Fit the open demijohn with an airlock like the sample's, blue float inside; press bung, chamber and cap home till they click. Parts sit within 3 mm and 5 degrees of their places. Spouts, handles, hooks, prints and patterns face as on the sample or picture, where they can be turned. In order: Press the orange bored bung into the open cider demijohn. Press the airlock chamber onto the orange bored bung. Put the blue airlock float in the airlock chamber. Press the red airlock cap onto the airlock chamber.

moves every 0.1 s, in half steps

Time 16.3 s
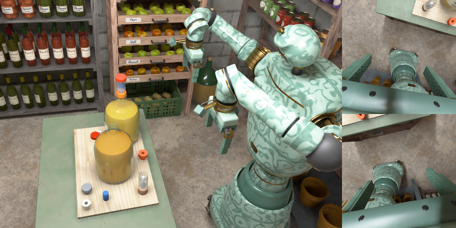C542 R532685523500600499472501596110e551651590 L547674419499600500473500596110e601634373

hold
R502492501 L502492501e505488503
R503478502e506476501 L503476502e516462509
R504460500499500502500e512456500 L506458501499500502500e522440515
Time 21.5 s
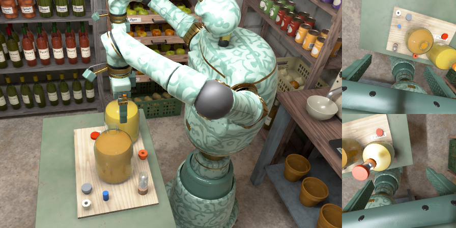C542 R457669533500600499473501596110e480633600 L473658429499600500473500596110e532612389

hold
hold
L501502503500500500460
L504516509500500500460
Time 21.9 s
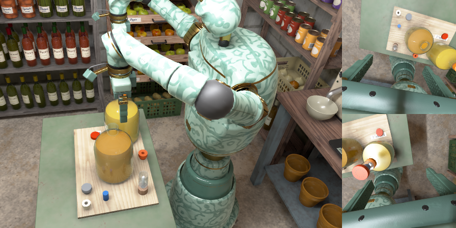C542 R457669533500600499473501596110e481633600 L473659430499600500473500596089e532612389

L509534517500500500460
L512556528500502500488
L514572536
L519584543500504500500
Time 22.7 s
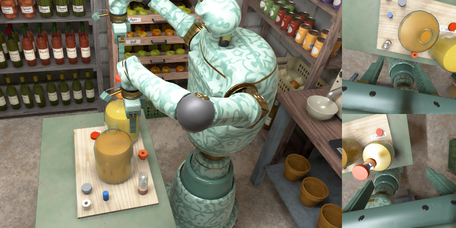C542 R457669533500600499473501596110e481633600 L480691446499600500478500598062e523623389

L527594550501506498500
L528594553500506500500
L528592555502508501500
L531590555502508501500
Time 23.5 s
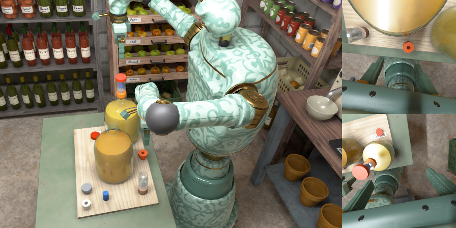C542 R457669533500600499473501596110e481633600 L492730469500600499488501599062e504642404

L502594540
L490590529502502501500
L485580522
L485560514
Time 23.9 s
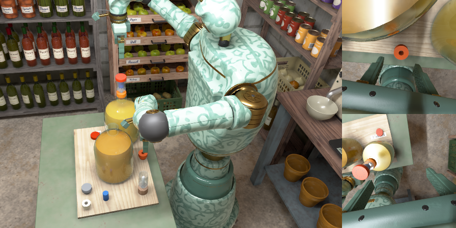C542 R457669533500600499473501596110e481633600 L490748475501600500489500599062e499658411

L491544508
L495522504499500502500
hold
hold
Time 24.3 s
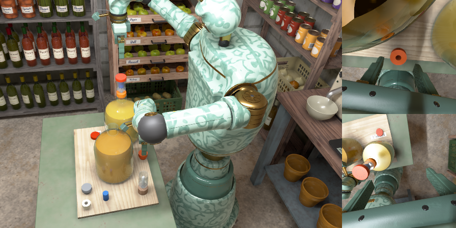C542 R457669533500600499473501596110e481633600 L489752476500600500489500599062e498663414

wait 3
L501498498
hold
hold
L500498500
hold
hold
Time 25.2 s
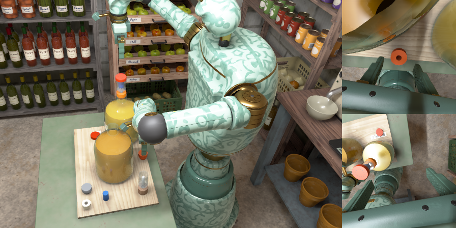C542 R457669533500600499473501596110e481633600 L489752476500600500489500599062e498662414

L500512500
L500526500
L501538498
L501538498500502500500
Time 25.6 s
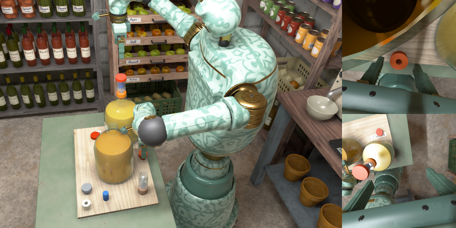C542 R457669533500600499473501596110e481633600 L489758475500600500489500599062e498666414

L500530500
L500520500
L502512501
hold
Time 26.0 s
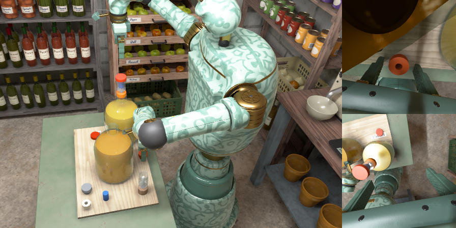C542 R457669533500600499473501596110e481633600 L489762476500600500490500599062e498670415

hold
hold
L500498500500500500469
hold
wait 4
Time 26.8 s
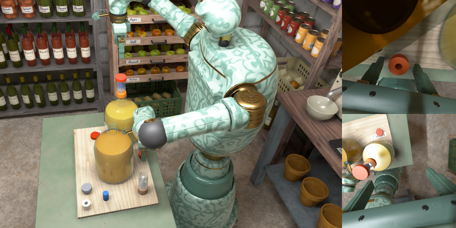C542 R457669533500600499473501596110e481633600 L488762476500600500490500599047e498670415

hold
hold
L501490498
L501472498
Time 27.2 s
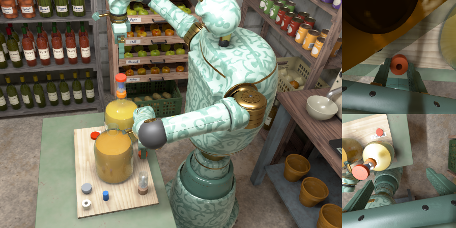C542 R457669533500600499473501596110e481633600 L489762476500600500490500599034e498669415

L503450499500504500500
L509430500500512500496
L511414501500518500500
L510404499500524500500
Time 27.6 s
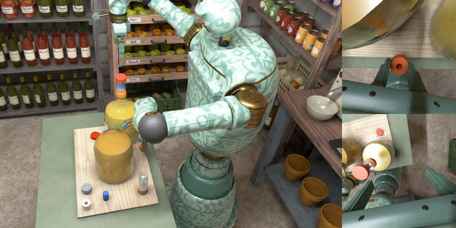C542 R457669533500600499473501596110e481633600 L490748475499600500497500600033e498659413

L505398499501528498500
L500396496501530498500
L491396495499532497500
L483396493498534499500
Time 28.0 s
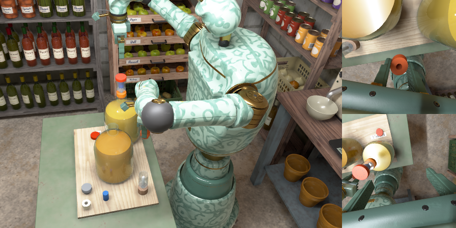C542 R457669533500600499473501596110e481633600 L490726474500600500519500598033e501644409

L474400490500536500500
L464402486500536500500
L455408481501536498500
L447416476500534500500e514482483
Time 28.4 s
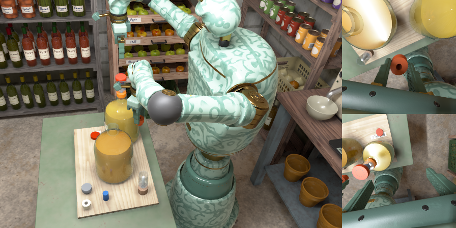C542 R457669533500600499473501596110e481633600 L483706472500600500544500590033e505634405

L437428469500532500500
L426442460500530500500
L425460457500526500500
L431480456499522502500
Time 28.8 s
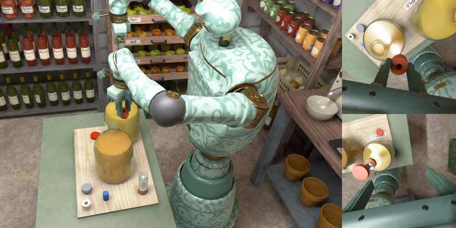C542 R457669533500600499473501596110e481633600 L470694465500600501561499579033e506634403

L445496459499516502500
L459504467499512502500
L475504479
hold
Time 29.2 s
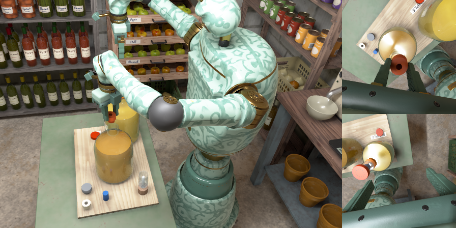C542 R457669533500600499473501596110e481633600 L459693457500600501569500572033e506638402

L498500499
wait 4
L502500501
hold
L502500501
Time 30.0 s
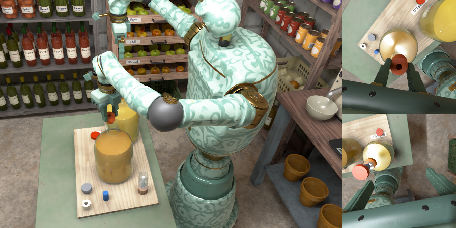C542 R457669533500600499473501596110e481633600 L459693457500600500569500572033e506638402

hold
hold
L507502495
L512508491
L512514491
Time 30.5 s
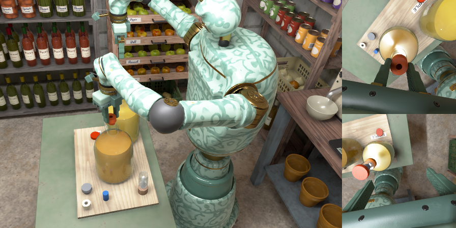C542 R457669533500600499473501596110e481633600 L460695456500600500569500572033e506638401

L508516493498500499490
L504516498
L502518501
L502520501
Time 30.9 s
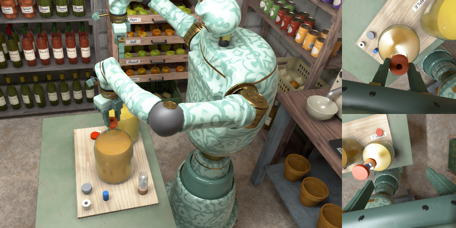C542 R457669533500600499473501596110e481633600 L461699456500600500569500572037e506640400

L503522499
L501524498
L500524500
L500528500
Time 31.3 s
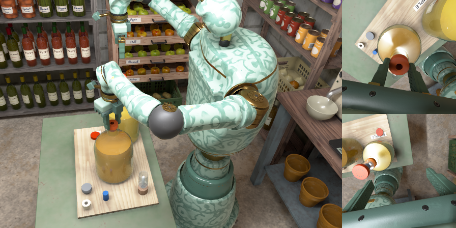C542 R458669533500600499472501596110e481633600 L461701455499600499569501572038e506642400

L500536500
L498540499
L498542499
hold
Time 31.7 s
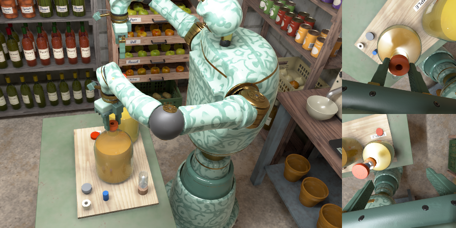C542 R458669533500600499472501596110e480633600 L461702455499600500569501572039e506643400

L498538499
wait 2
L500522500
L502510501
L502502501
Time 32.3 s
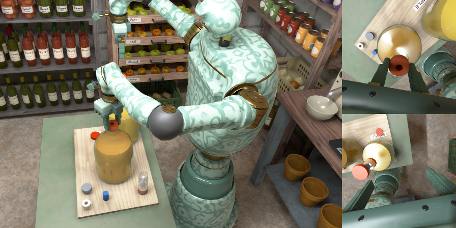C542 R458669533500600499473501596110e481633600 L461702455499600500569501572039e506643399

L502496501
L502496501501500498500
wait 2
L501496503501500498521
hold
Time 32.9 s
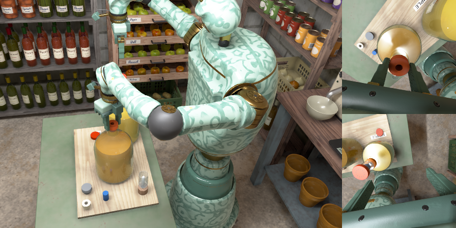C542 R457669533500600499473501596110e481633600 L461702455499600500569501572039e506643399

L502496501
hold
L501490498
L501472498
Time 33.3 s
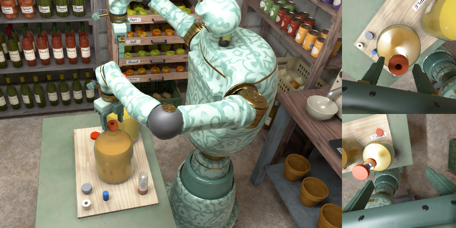C542 R457669533500600499473501596110e481633600 L461701456500600500569500572060e506642400

L511454493
L531444481500502500500
L552460465500506500500
L571492448500512500500
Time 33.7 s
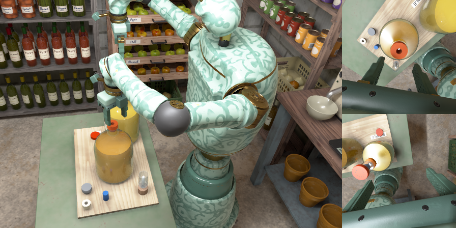C542 R457669534500600499473501596110e481633600 L465692453500600500570500572060e511636395

L577528442500516500500
L572558447499518497500
L563578453499520497500
L555590460499522497500
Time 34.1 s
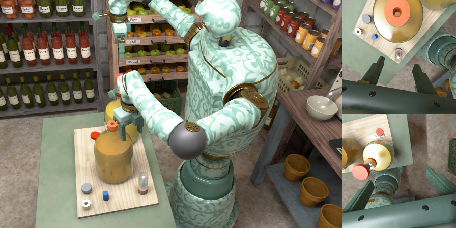C542 R457669533500600499473501596110e481633600 L481702441500600500579500562060e521643381

L548596465500522500500
L540600470500520500500
L533596475500518500500
L526586483498514499500
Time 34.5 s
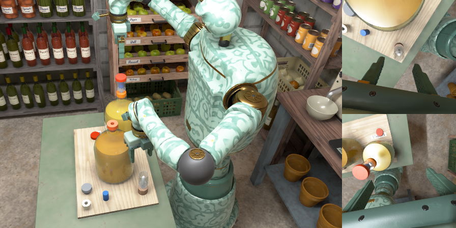C542 R458669533500600499473501596110e481633600 L489722434500600500587500549060e527657374

L520570489498512499500
L514554492500508500500
L507532495
L504514498
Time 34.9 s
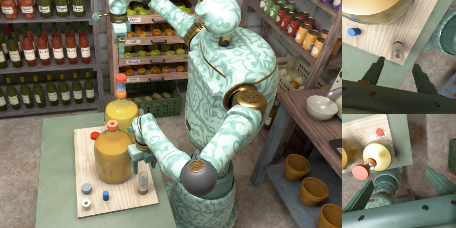C542 R457669533500600499473501596110e481633600 L492734433500600500590500544060e530665373

L502502501500500500500
hold
L500498500
L499508497
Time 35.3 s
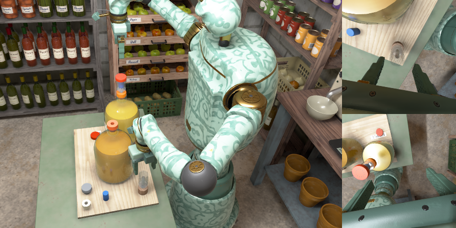C542 R457669533500600499473501596110e481633600 L492734433500600500590500544060e530665373

L498526496
L498542496
L498550499
L500548500
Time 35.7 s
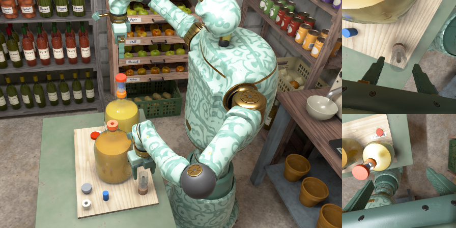C542 R457669533500600499473501596110e481633600 L491742432500600500590500544060e530670374

L503536499
L503522499
hold
hold
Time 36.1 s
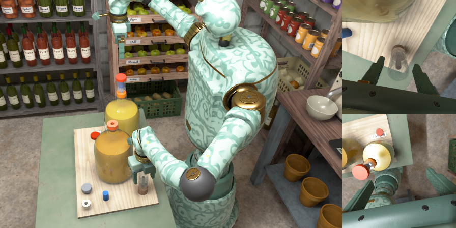C542 R457669533500600499473501596110e481633600 L492747432500600500590500544060e530673374

hold
hold
L500498500500500500464
hold
hold
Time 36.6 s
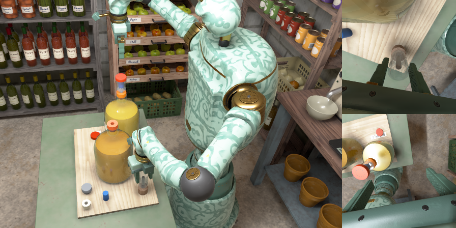C542 R457669533500600499473501596110e481633600 L492747432500600500590500544036e530673374

hold
L500496500
L500482500
L500462500
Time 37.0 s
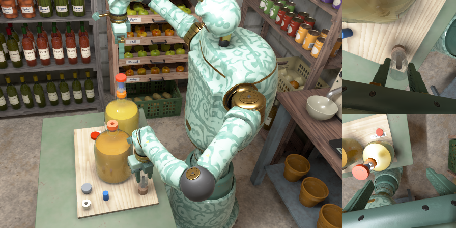C542 R457669533500600499473501596110e481633600 L491746432500600500590500544036e530672374

L500438500
L499418502500502500500
L494404506500508500500
L490396510500514500500
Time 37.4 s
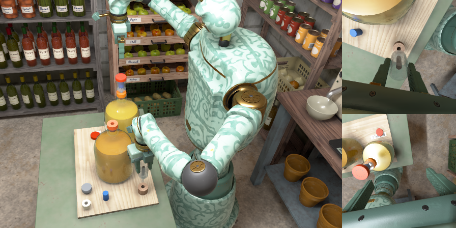C542 R457669533500600499473501596110e481633600 L491730432499600500591500542036e530663373

L486394517501518498500
L483394522501518498500
L479398525500520500500
L476398526500522500500
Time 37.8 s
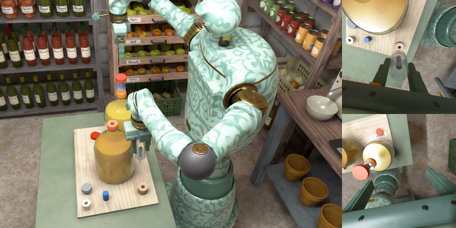C542 R457669533500600499473501596110e481633600 L488708436500600500596500529036e526649375

L473400531500524500500
L471402534500524500500
L465406537500524500500e467452546
L458412541500522500500
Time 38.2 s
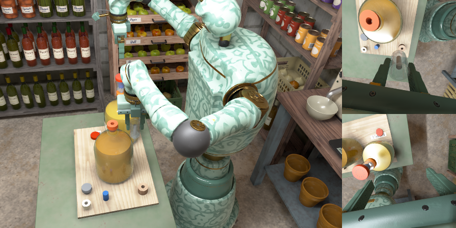C542 R457669533500600499473500596110e480633600 L482688443500600500599500512036e521637383

L445426547500520500500
L435440553500520500500
L434462552499516502500
L438482545501512503500
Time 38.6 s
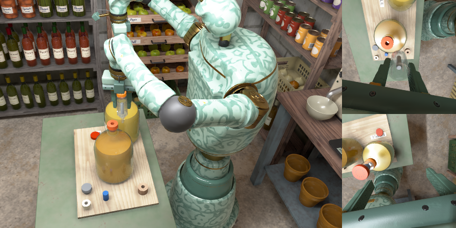C542 R457669533500600499473500596110e481633600 L469675453501600500600499498036e511631397

L451498534501508503500
L464506523501506503500
L481506512
hold
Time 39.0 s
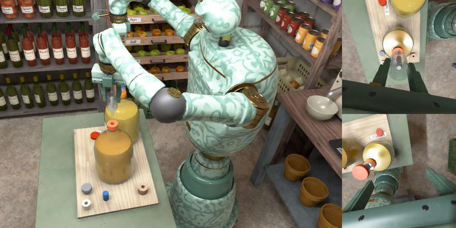C542 R457669533500600499472501596110e481633600 L461675459500600500600500493036e506632404

L500500500500500500500
hold
hold
L501504489
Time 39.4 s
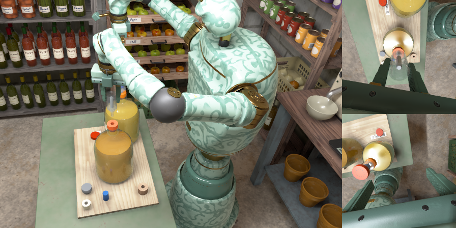C542 R457669533500600499473501596110e481633600 L461675459500600500600500493036e506632405

L501510482
L501514482
L501516487
L501518494
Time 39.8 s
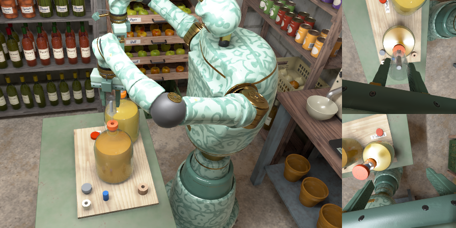C542 R457669533500600499473501596110e481633600 L461678456500600500600500493036e507634402

L501520498
L502520501
L503524499
L502526501
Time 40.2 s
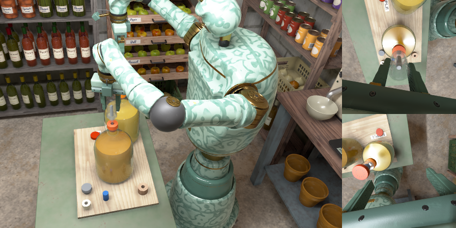C542 R458669533500600499473501596110e481633600 L461682455500600500600500493036e507637401

L499526502
L499524502
L500524500
L498526499
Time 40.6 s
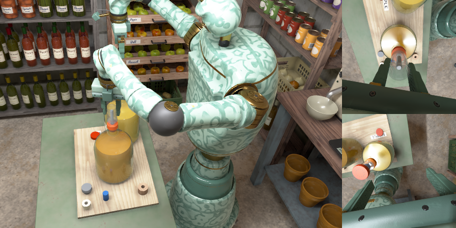C542 R458669533500600499472501596110e481633600 L461687455500600500600500493036e506640400

L497534501
L496538500
L496540500
hold
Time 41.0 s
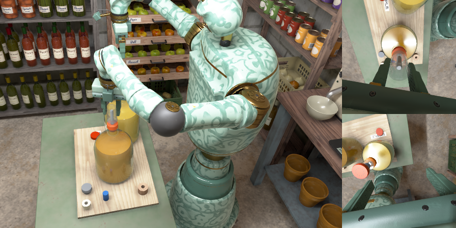C542 R458669534500600499472501596110e480633600 L461687455499600500600501493036e506641400

hold
hold
L498524499
L500510500
L500502500
